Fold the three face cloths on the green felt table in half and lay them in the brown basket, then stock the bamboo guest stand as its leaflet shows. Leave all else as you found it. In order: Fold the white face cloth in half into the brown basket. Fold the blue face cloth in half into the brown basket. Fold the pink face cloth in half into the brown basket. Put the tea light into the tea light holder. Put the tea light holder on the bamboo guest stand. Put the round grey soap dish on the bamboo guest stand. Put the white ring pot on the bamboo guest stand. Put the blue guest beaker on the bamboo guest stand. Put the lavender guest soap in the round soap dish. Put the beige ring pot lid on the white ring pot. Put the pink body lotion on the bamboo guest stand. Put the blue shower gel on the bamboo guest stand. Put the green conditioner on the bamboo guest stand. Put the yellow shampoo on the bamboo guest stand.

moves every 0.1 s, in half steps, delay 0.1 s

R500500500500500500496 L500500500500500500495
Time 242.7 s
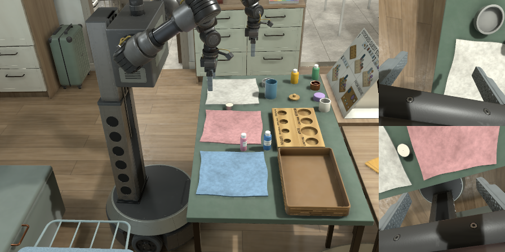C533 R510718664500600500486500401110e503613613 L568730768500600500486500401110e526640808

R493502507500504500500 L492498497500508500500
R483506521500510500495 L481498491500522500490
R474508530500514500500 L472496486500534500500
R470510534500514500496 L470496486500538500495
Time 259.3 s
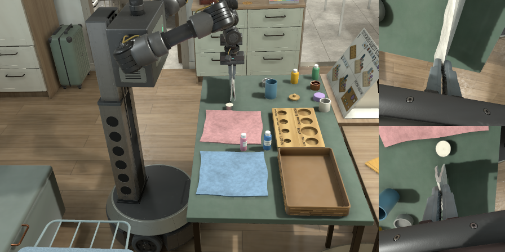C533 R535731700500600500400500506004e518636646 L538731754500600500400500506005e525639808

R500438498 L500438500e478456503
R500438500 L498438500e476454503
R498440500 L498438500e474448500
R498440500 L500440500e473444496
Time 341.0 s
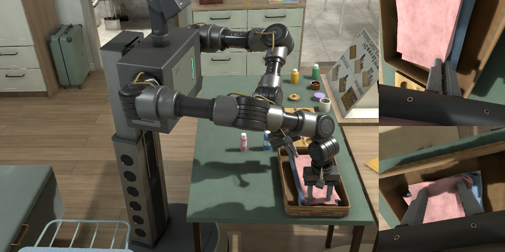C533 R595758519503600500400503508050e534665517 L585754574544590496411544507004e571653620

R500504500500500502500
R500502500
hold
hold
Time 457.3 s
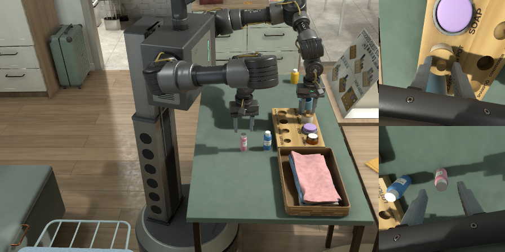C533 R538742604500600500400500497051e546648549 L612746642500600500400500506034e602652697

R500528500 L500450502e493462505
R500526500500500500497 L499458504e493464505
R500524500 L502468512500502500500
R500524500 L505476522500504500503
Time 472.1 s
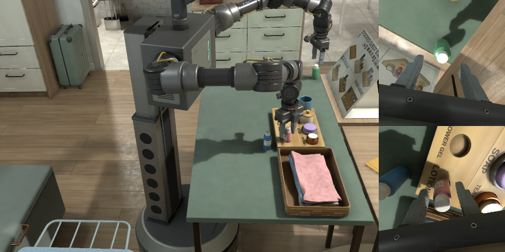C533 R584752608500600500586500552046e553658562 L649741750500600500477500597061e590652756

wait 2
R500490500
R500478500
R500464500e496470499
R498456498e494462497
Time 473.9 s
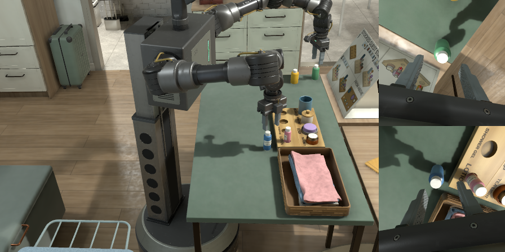C533 R566739605501600500586500552050e547646552 L649741750500600500477500597061e590652756

R486514498
R490510497
R494506499
R498502500
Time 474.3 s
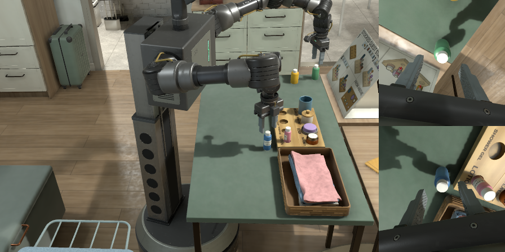C533 R563742604500600500586500552053e547648551 L649741750500600500477499597061e590652756

hold
hold
R500506500
R500516500500500500497
R500528500
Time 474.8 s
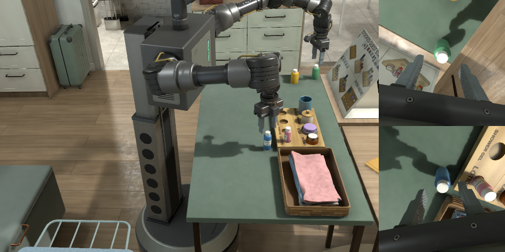C533 R563742605500600500586500552053e547649551 L649741750500600500477500597061e590652756

R500536500
R500540498
R498538498
R500530500
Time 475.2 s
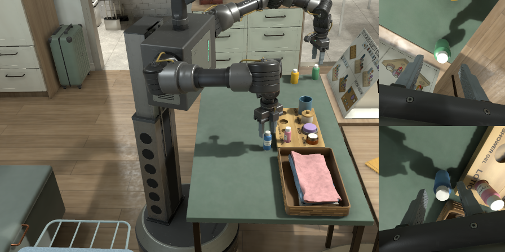C533 R563749605500600500586500552050e548654552 L649741750500600500477500597061e590652756

R500522500
R500512500
hold
hold
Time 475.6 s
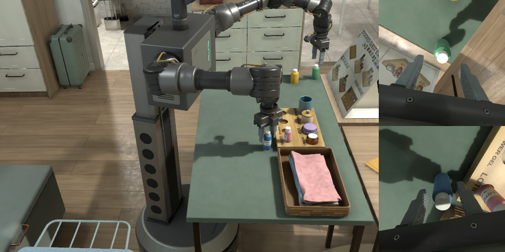C533 R563754604500600500586500552050e549658552 L649741750500600500477500597061e590652756

hold
R500500500500500500497
hold
R500500500500500500497
hold
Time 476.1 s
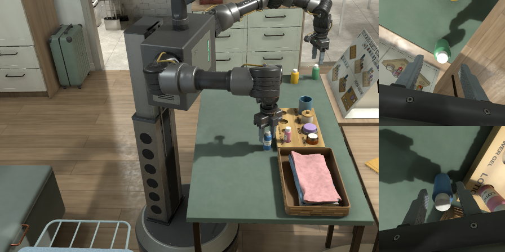C533 R563754604500600500586500552047e549658552 L649741750500600500477500597061e590652756

R498500500500500500497
hold
R500500500500500500497
hold
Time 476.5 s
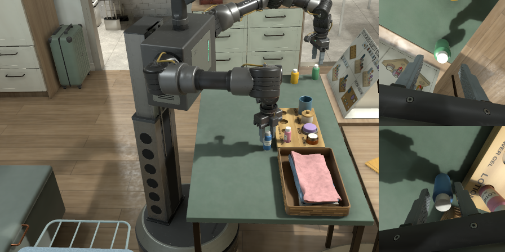C533 R563754605500600500586500552042e549658552 L649741750500600500477500597061e590652756

R500500500500500500497
hold
R500500500500500500497
hold
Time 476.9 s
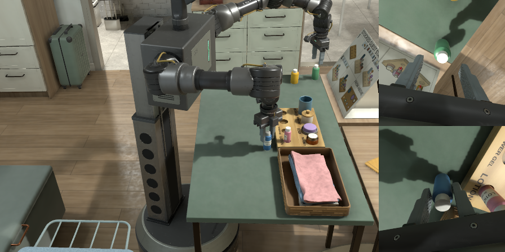C533 R563754605500600500586500552036e549658552 L649741750500600500477500597061e590652756

R500498498500500500497
hold
R500500500500500500497
R498500500
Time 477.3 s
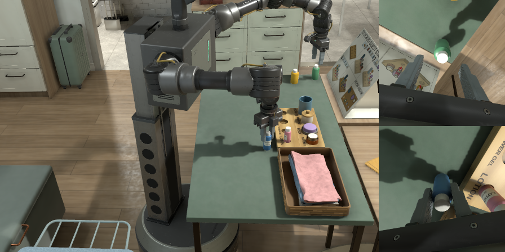C533 R563754604500600500586500552030e549658552 L649741750500600500477500597061e590652756

hold
R500498500500500500497
hold
R500500500
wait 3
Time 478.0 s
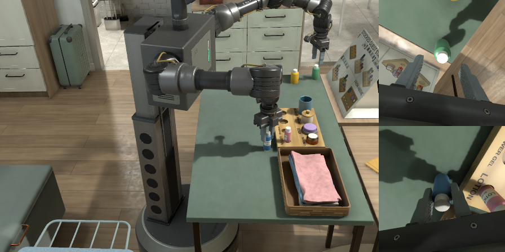C533 R563754604500600500586500552030e549658552 L649741750500600500477500597061e590652756

R500492500
R500484500
R500472502e498476498
R498466502e496468501 Le499508504
R500460502e494462501
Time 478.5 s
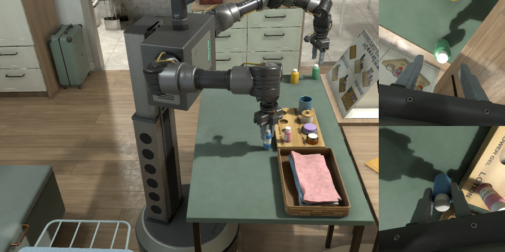C533 R563751605500600500586500552030e549656552 L649741750500600500477499597061e590652756

R499462504
R501466504
R501476504500502500500
R501484506500506500500
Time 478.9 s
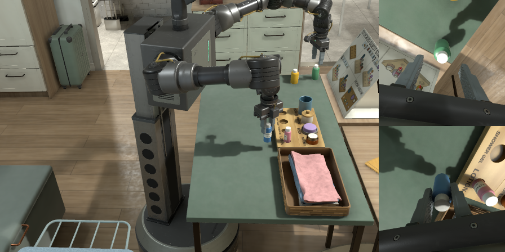C533 R563744605500600500586500552030e548649552 L649741750500600500477500597061e590653756

R503486510500510500500
R506488513500514500500
R508488515502520500500e502484516
R508488517502526500500e501472522
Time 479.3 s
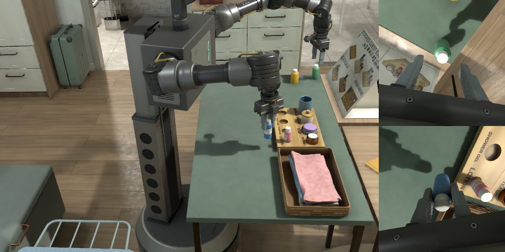C533 R564741607500600500589500546030e548648554 L649741750500600500477499597061e590653756

R509488519500530500500e503478524
R509490521500532500500e505492523
R511490521500534500500e505496520
R513492520500536500500
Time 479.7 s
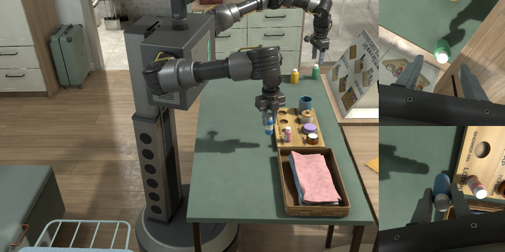C533 R566738611500600500596500528030e549644558 L649741750500600500477500597061e590653756

R513492522500538500500
R513492522500540500500
R513494522500540500500
R513496518500538500500e503490524
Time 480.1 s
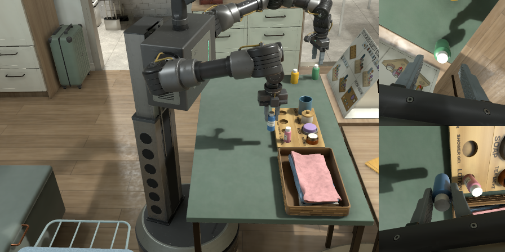C533 R568737615500600500600500501030e550644562 L649741750500600500477499597061e590653756

R513496518500536500500e502482526
R514496516500536500500e501484522
R512496514502534500500
R512498510500532500500
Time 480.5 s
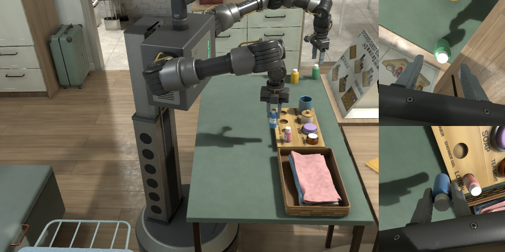C533 R571736619500600500597500475030e551642567 L649741750500600500477500597061e590653756

R511500509500530500500
R513502506500530498500
R515502508500532498500
R515504508500534500500
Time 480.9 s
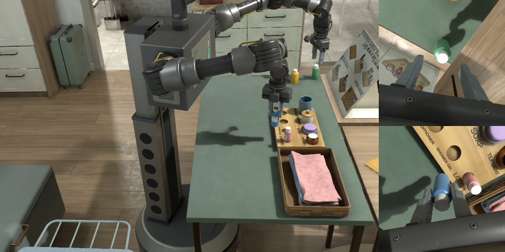C533 R574736621500600500589500454030e551643569 L649741750500600500477499597061e590653756

R515504508500534500500
R517504506500534500500
R517504506500534500500
R517506506500534500500
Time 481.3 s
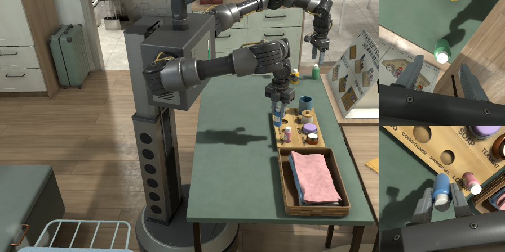C533 R577737623500600500576500434030e552646571 L649741750500600500477499597061e590653756

R517508506500534500500e502500514
R517506506500532500500e501488518
R517504504500532498500e500490516
R515506504500530498500
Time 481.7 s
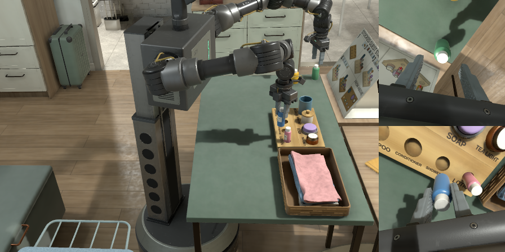C533 R581738624500600500558500418030e553647574 L649741750500600500477499597061e590653756

R513506504500528500500
R513506504500524500500
R510504503500522500500
R510504501500518500500
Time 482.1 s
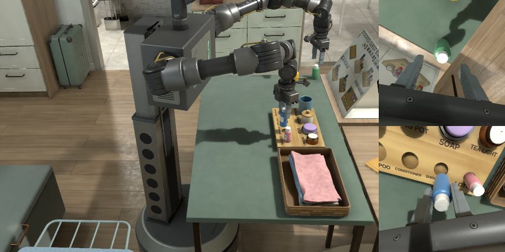C533 R584740625500600500541500409030e554648576 L649741750500600500477499597061e590653756

R508502501502514500500
R506502501500510500500
R504500501500508500500
R500500500
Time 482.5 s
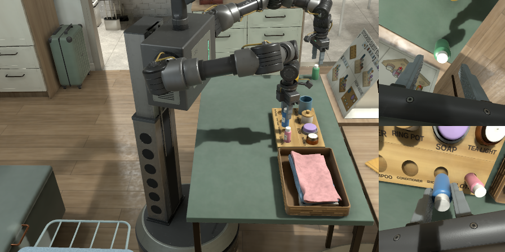C533 R586740625500600500531500405030e554650577 L649741750500600500477500597061e590653756

hold
hold
hold
R500506500
R500514502
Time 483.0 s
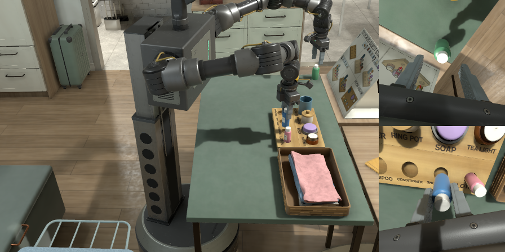C533 R586740625500600500529500404030e554650577 L649741750500600500477500597061e590653756

R503520504
R503520504
R500518502
R500518500
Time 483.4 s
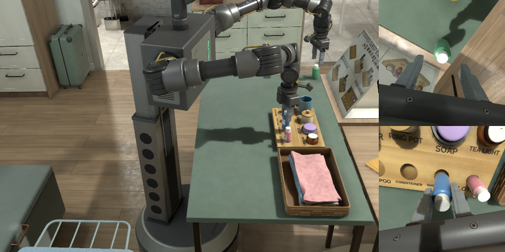C533 R586744626500600500529500404030e555652578 L649741750500600500477500597061e590653756

R500516500
R500514500
R498510500
R498508498
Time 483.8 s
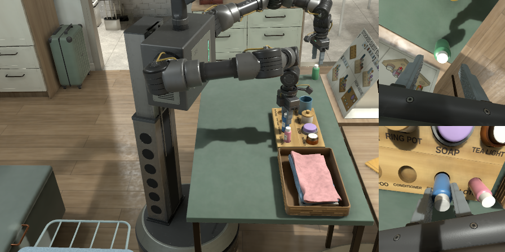C533 R586747626500600500529500404030e555655579 L649741750500600500477500597061e590653756

hold
hold
hold
R500502500
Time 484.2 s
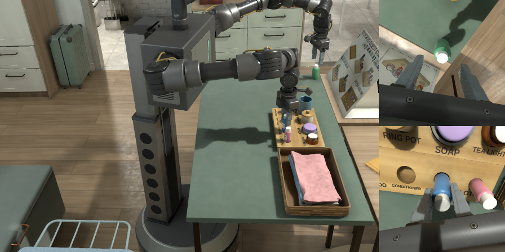C533 R586748626500600500529500404030e555656578 L649741750500600500477500597061e590653756

R500504500
R500508500
R500510500
R500510500
